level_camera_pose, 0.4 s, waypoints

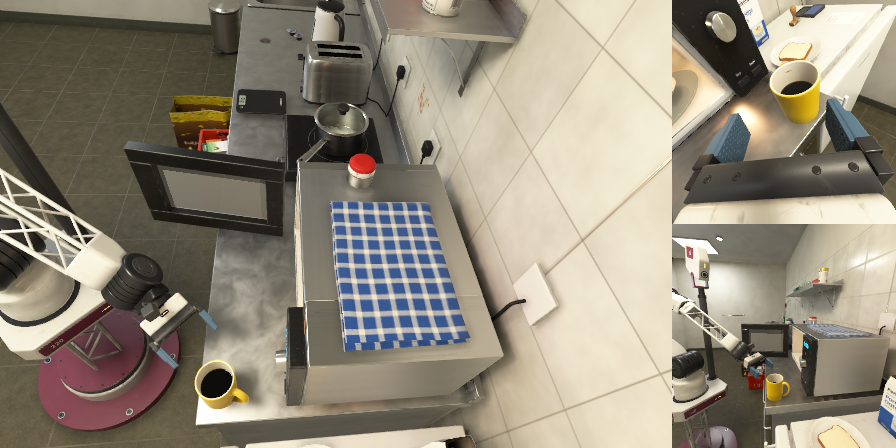R -209 831 292, 75 32 -58, -63 7 -77, 94. Camera 936, 9 79 61, 99 -11 0
R448708323575532442437507423094

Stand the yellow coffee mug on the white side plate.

R445710320574531440437500422094
